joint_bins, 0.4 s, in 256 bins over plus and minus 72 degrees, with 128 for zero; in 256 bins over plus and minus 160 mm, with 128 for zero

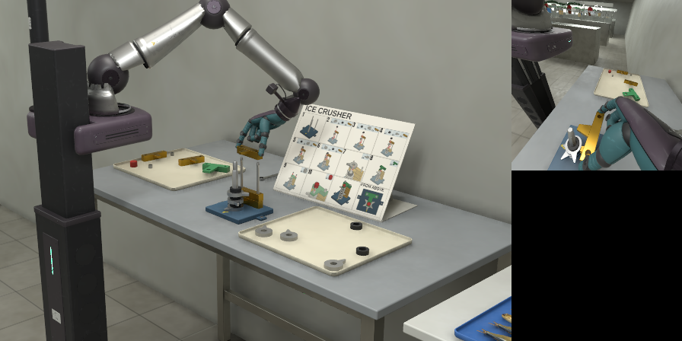R joints 26 62 -25 73 -149 -98 46, 374 -248 191, -51 4 -86, 7 100 0, 64, tips 14 -7 124, 15 98 125, 6 45 63, -10 43 56, -22 42 51. Torso joints 861. Base. Camera -1142 -1862 813, 66 69 -30, 72 -69 0

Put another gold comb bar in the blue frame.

127 131 128 126 127 128 128 129 128 128 128 128 128 128 128 128 128 128 128 128 128 128 128 128 128 128 128
